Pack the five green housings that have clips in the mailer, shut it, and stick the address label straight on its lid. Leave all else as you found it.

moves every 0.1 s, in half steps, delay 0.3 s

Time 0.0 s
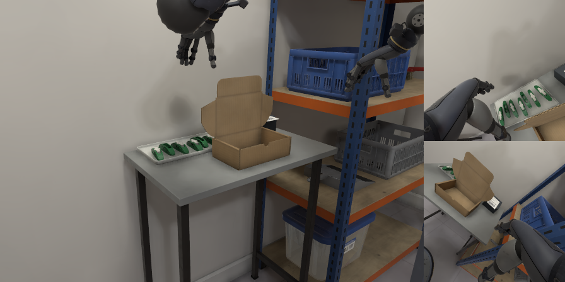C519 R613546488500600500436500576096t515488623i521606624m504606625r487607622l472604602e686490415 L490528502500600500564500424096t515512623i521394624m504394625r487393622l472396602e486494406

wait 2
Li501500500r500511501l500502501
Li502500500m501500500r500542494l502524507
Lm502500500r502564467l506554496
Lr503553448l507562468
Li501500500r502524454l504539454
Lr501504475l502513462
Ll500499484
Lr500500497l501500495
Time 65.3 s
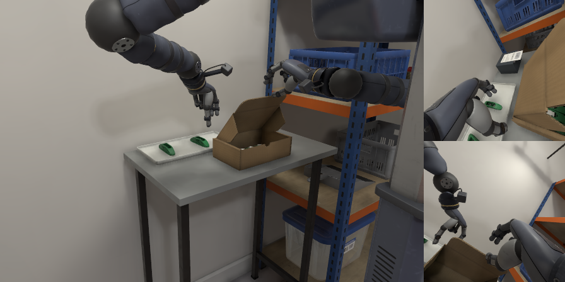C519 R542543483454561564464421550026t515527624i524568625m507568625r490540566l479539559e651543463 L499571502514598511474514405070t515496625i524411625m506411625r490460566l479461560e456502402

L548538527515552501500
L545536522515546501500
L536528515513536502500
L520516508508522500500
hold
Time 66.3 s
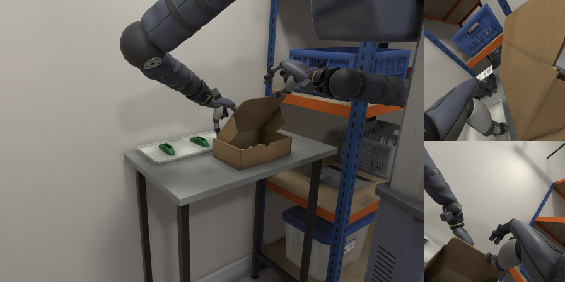C519 R542543483454561564464421550026t515527624i524568625m507568625r490540566l479539559e651543463 L512583512519597515425524439070t515496625i524411625m506411625r490460566l479461560e464512423

R487530517 L509524486
R492516510 L504512491
R498506502
hold
hold
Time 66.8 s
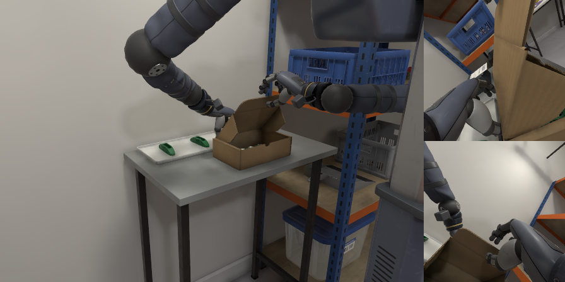C519 R539552487453559566466419548026t515527624i524568625m507568625r490540566l479539559e650543464 L514590510519597515425524439070t515496625i524411625m506411625r490460566l479461560e466515421

R500500500t500504500i500496500m500496500
R498500502t500505500i500495500m500495500
R500500500i500495500
Rt500504500i500495500m500495500
Rt500504500i500495500m500495500
R500500500t500504500i500495500m500495500
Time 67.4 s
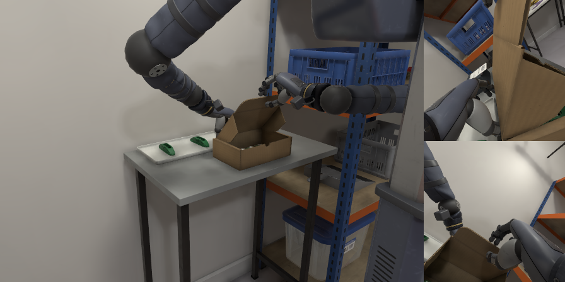C519 R539552487453559566466419548019t515530624i524564625m507564625r490540566l479539559e649543464 L514590510519597515425524439070t515496625i524411625m506411625r490460566l479461560e467515421

Rt500504500i500495500m500495500
R500498500502500502500t500504500i500495500m500495500
R502500500507500505500t500504500i500495500m500495500
R502504500512500508500t500504500i500494500m500495500
R502508498516500511500t500505500m500498500
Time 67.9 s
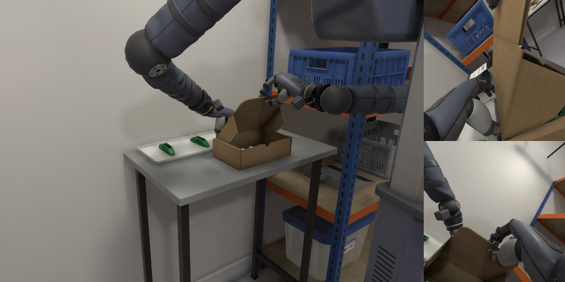C519 R539552487453559566466419548006t515536624i524557626m507557625r490540566l479539559e649543464 L514590510519597515425524439070t515496625i524411625m506411625r490460566l479461560e467515421

R502510498521500514500t500504498i499497498m499498498
R502514498528500519500t501512495i497494496m499494496r500501498l500500498
R503520495533500522500t502518492i497490495m499491495r500500497l501500497e476502511
R505524493535500523500t502518493m499490495e467504511
R505526493535500523500t502516494i497489496r500500497l501501497
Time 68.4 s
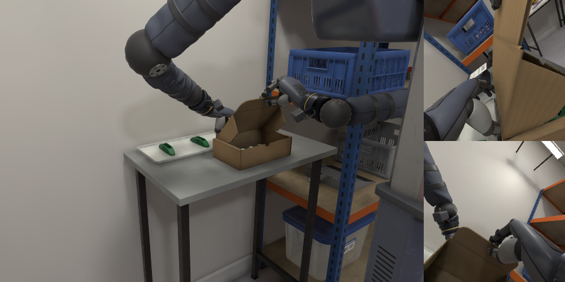C519 R540553487447543573475410535000t515539624i525554626m507554625r490540566l479539559e649543465 L514590509519597515425524439070t515496625i524411625m506411625r490460566l479461560e467515421

R503528493531500522500m499489495r500500497
R502530498526500517500i497488495l500500498
R500532500521500514500r500500497l500500498
R498532502519500513500
R495534507516500509500t502513495i496487495m498488494r500501497l500501498
